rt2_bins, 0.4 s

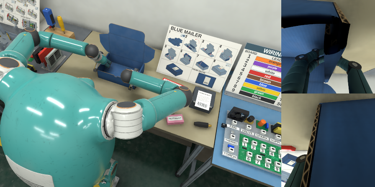R 521 -115 826, 70 -5 -71, 3 100 -5, 4, tips 0 -9 144, 12 12 145, -12 12 146. L 524 127 829, 49 1 -87, -2 100 0, 4, tips 0 10 143, 12 -11 144, -12 -11 145. Base. Camera -243 -363 1734, 57 17 -80, 36 -93 5

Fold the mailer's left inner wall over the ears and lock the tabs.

0 128 128 128 128 128 128 255 128 124 131 128 130 129 128 130 129 127 128 127 133 82 132 255 128 132 130 128 125 130 128 125 130 128 128 128
